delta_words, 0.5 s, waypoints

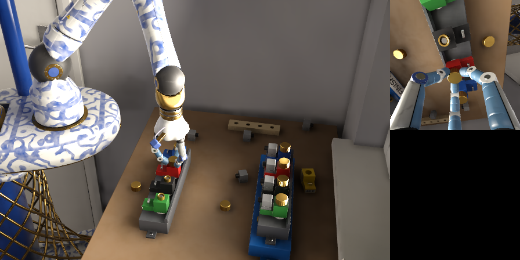R -62 839 1046, 1 100 1, -57 -1 82, 23, tips 0 -20 147, 17 9 146, -17 10 146. Base. Camera 1758, 0 58 82, 100 0 0

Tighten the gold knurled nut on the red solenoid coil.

R away 2 ccw 12 open 6t500497500i503501500m497501500 B500500500
